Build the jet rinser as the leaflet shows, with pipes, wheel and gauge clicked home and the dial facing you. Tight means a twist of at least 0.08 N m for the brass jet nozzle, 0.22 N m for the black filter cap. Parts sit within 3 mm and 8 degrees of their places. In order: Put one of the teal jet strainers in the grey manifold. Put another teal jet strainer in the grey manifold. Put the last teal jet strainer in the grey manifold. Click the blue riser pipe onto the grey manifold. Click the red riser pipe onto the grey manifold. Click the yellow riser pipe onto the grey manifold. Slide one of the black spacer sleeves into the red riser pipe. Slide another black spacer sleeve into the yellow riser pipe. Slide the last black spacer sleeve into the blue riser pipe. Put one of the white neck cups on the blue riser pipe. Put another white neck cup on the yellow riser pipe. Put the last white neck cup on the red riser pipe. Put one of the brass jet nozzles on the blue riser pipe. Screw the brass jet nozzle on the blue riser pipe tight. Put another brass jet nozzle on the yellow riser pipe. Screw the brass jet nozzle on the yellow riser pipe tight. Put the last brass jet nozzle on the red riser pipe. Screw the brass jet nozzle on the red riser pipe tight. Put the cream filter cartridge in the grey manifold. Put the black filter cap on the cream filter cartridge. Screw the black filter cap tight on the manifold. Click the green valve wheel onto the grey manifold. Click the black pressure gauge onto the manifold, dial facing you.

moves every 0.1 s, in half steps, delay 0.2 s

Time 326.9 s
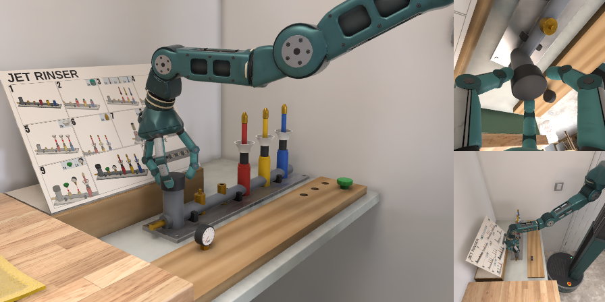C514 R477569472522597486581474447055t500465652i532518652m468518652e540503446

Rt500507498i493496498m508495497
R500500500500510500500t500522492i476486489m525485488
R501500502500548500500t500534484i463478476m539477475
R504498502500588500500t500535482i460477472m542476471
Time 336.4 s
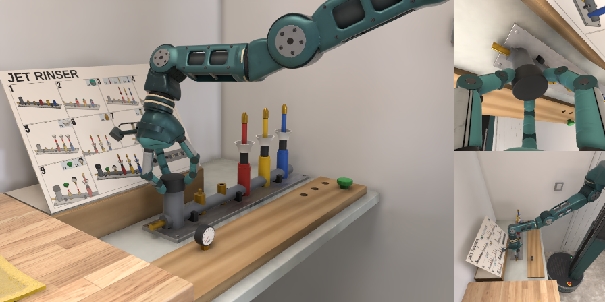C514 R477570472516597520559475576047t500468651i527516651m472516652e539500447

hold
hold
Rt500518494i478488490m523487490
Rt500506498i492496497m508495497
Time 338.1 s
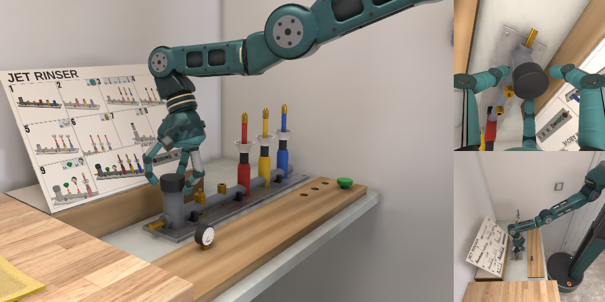C514 R478570472476596512416473546065t500459652i536521652m465520652e536494448

R497500503502374499500
R498500504500374500500
R500502503500376500500
R497500503500376500500
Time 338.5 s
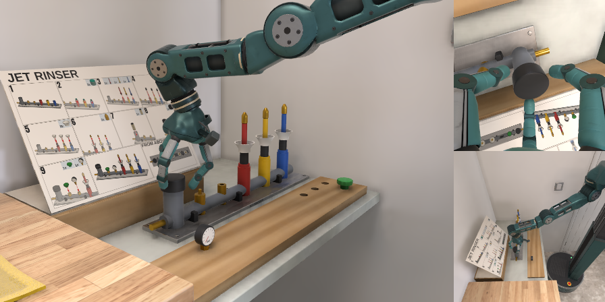C514 R478570472475596491410474465065t500459652i536521652m465520652e536496447

R496500501502376499500
R496500501502376499500
R496500498500376500500
R494500500500376500500
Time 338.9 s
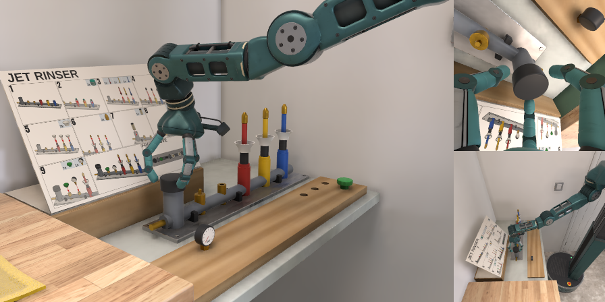C514 R478570473492597475469474409065t500459652i536521652m465520652e537499446

R496500498501376502500
R496500498501376502500
R499500498498384501500
R498500501500424500500
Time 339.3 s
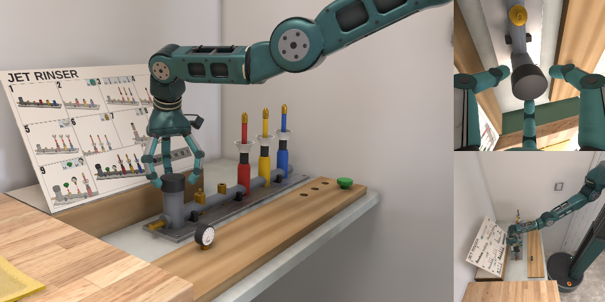C514 R477570472512596476541474413065t500459652i536521652m465520652e538501446

hold
hold
hold
Rt500505500i496498500m504498500
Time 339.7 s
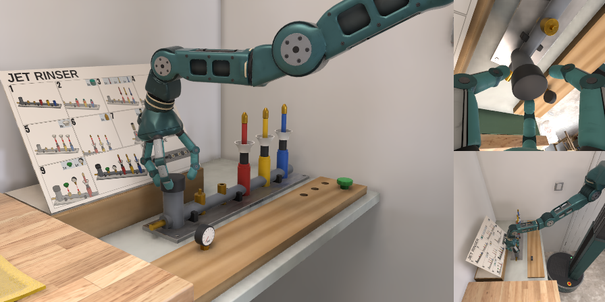C514 R477570472522597486581474448065t500459652i536521652m465520652e539502446

Rt500509500i492495500
R502500499500502500500t500504500i496498500
Rt500504500i496498500m504498500
R500500500500502500500t500499500i497498500
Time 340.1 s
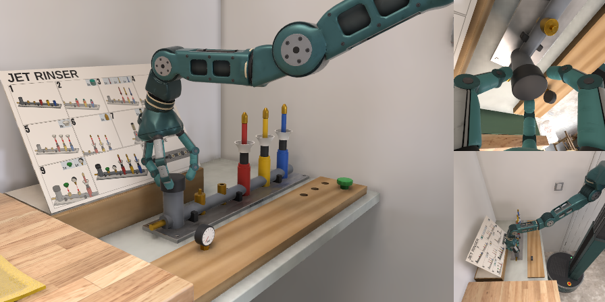C514 R477570472522597486581474447055t500465652i530518652m468518652e539502446

R500500500500502500500m503498500
Rt500507498i492495498m508495498
R500500500500510500500t500522492i475486488m526485488
R501500502500548500500t500534484i462478475m539477475
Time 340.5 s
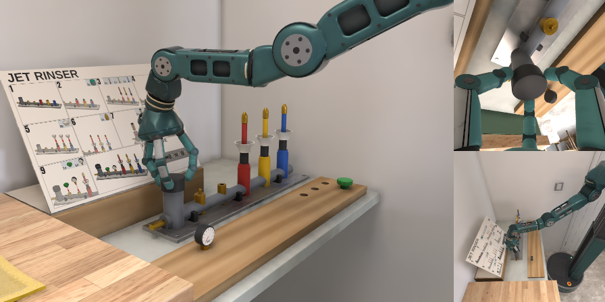C514 R477570472522597486580474446052t500464652i528516652m470517652e539502446

R503498503500588500500t500535483i460477472m541476472
R504498502500614500500t500533485i462478475m539477474
R504498502500624500500t500531485i464479476m538478475
R504498502500624500500t500530487i465480478m537479477
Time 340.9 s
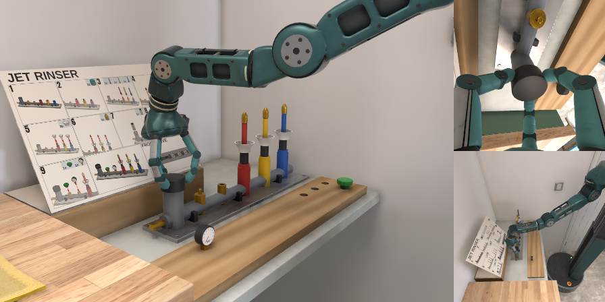C514 R478570472512597477543474414047t500468651i526515651m472516652e539502445

R506498500499624498500t500529487i466481478m536479478
R506496500497626500500i466481479
R504498499497626500500
R504498499500626500500
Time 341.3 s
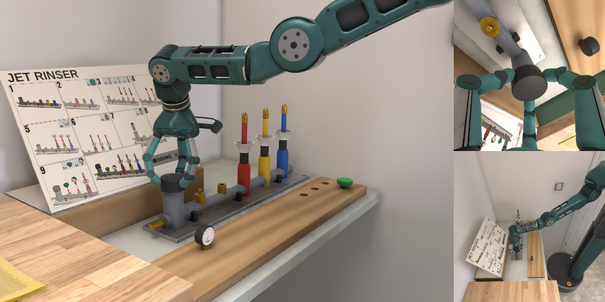C514 R478570472490597476462474411047t500467651i526515651m471516652e537499446

R504496499500624500500
R504496499497624500500
R502496499497624500500t500528488i466481479m536480478
R502496499498626501500
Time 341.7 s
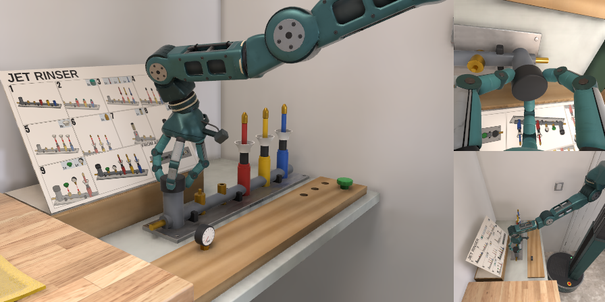C514 R478571472475597493407474472047t500468651i526515651m471516652e535495446

R502496499498626501500
R502496499498626501500
R500498500498626501500i466482479m536480478
R500496500500626503500
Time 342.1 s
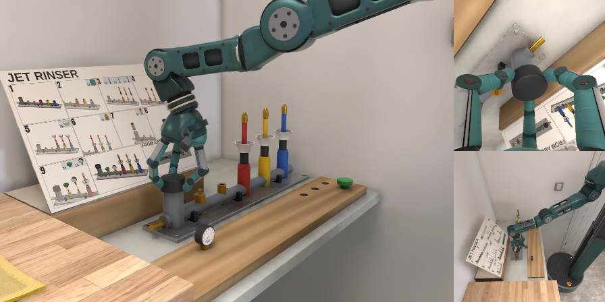C514 R477571471479597515419474553047t500467651i527515651m472516652e534491448

R500496500500626503500i466482479m535480478
R500496500498626501500i466482479
R500496503500626500500i466482479
R500496503501626502500i466482479
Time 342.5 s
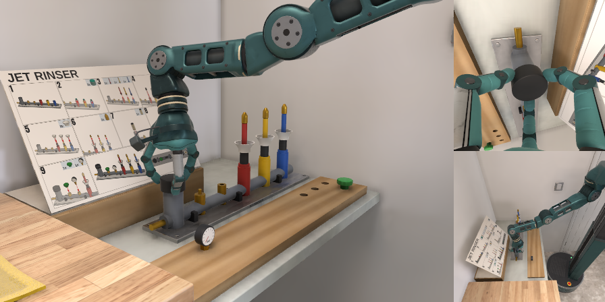C514 R477571472498597526489474596047t500467651i527515651m472516652e536495448

R501496502501620502500i466482479m535481478
R501496502500578503500i466482479m536480478
R503496500501536502500i466482479m536480478
R503496497501512502500i466482479m536480478
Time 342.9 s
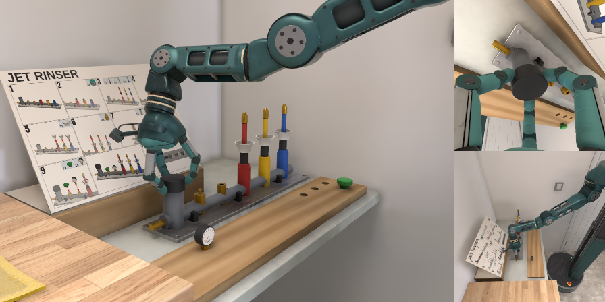C514 R477571472516597520556474579047t500467651i526515651m472516652e538499448

Ri466482479m536480478
Ri466482479m536480478
Rt500522492i473486486m528485485
Rt500508498i490495497m510494497
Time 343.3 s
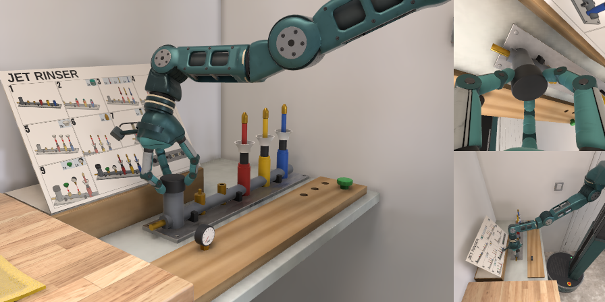C514 R477571472516597520558475578047t500467651i526515651m472516652e538499448

R504496499503506500500t500499500i500500501m499500500
Rt500499500i501500500
Rt500499500i501500500m498501500
R500500500500502500500t500499500i500500499m498501500
R500500500500492500500t500496499i504502499m495503500
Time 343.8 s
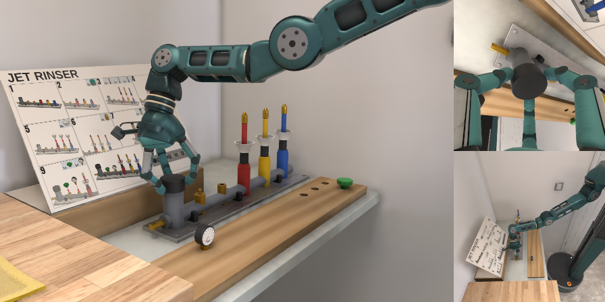C514 R477570472516597520558474577052t500464652i529517653m471517652e538500447

R502500499500456500500t500494500i506503499m495503500
R503500497501418502500i506504500
R503500497498396501500t500498501i503502500
R504500499500388500500t500501501i501501501
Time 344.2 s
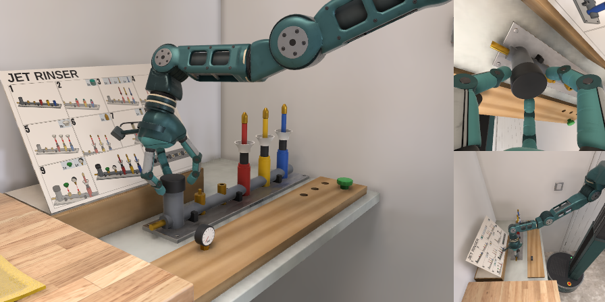C514 R478570472512596523543474586062t500459652i534519652m466520652e538499447

R504498502500386500500m499501500
R504500499500386500500t500501500
R504498502499386498500
R504500502499386498500
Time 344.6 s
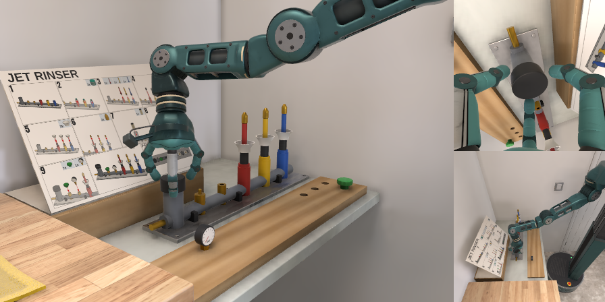C514 R478570472491596525469474591065t500459653i536521653m465520652e536495448

R504498502500386500500
R504500502500386500500
R501500502500386500500
R498498504500386500500
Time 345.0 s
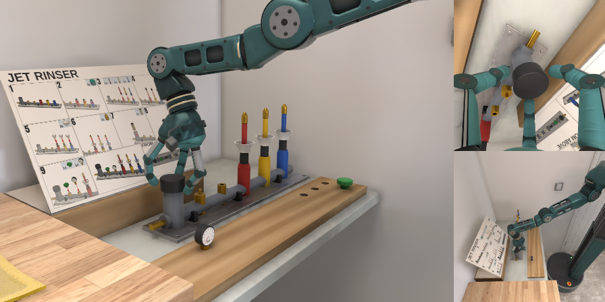C514 R478570472478597514418474550065t500459652i536521653m464521652e535492448

R500500503500386500500
R500500503500386500500
R497500503500386500500
R497500503502386499500
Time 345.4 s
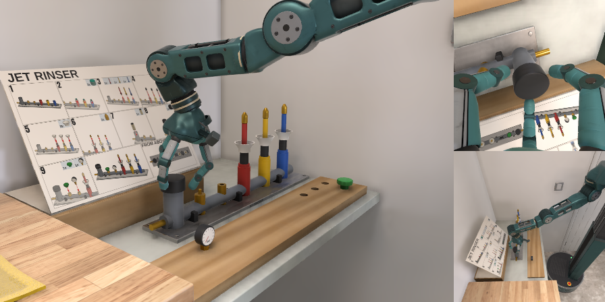C514 R478570472475596493407474476066t500459652i536521653m464521652e535494447

R496500501503386500500
R496500501501386502500
R496500501500386500500
R496500501500394500500
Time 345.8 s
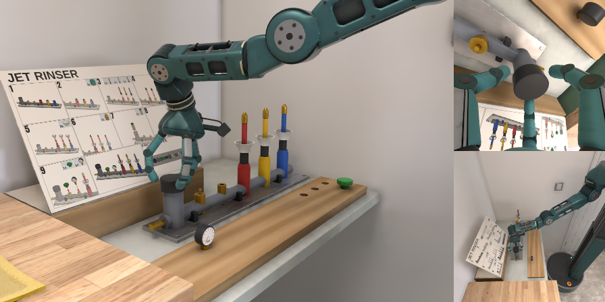C514 R478570473490597476461474412066t500459652i536521653m464521652e537499446

R498500501500432500500
R500502500500472500500
R500500500
hold
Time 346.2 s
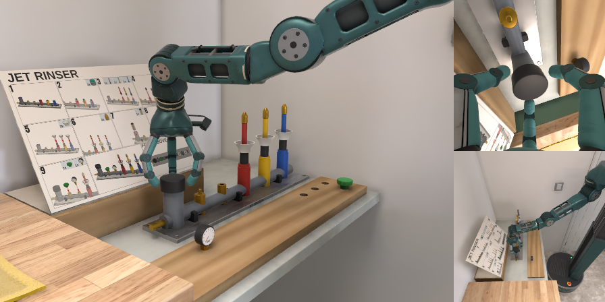C514 R478570473505597474518474405066t500459652i536521653m464521652e538500446

hold
hold
R502478499t500505500i495497500m504498500
R507460502
R526456512501506502500t500505500i495497500
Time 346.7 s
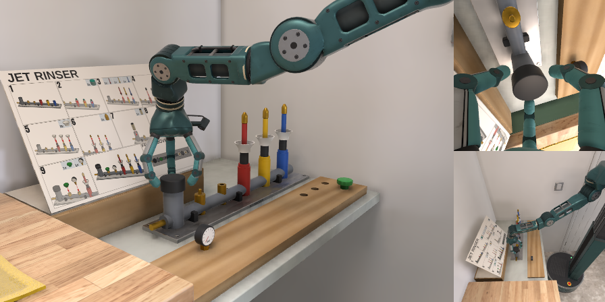C514 R478570473505597474519474405065t500459652i536521653m464521652e538501446

R552466524503514500500t500503500m504498500
R576478538506520500500t500508498i489494497m510494498
R591490546506524500500t500501500i499500500m501499500
R599500550507526499500m500500501
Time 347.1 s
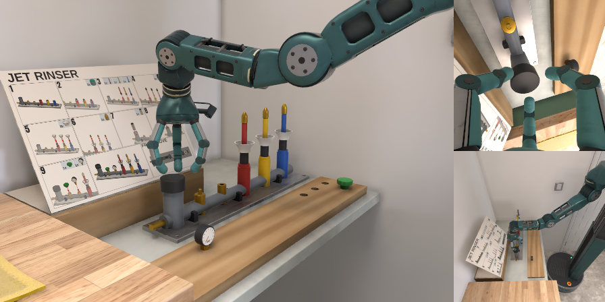C514 R482563475503597476515475404055t500465652i531518653m468518652e543508446

R598504548506526498500
R597506547506524498500
R597508547506524498500
R595512548506524498500
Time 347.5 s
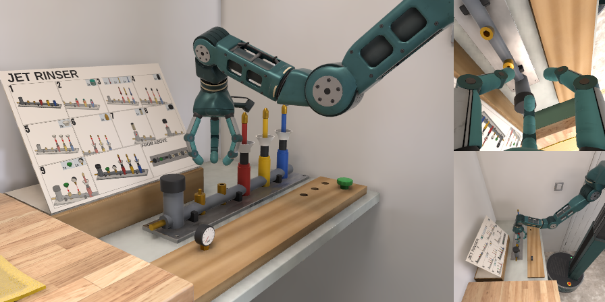C514 R501562485499598480498480402050t500466652i529517652m471517653e556520447

R596514550506526498500
R596514550506526498500
R595514548507524496500
R595516548507524496500
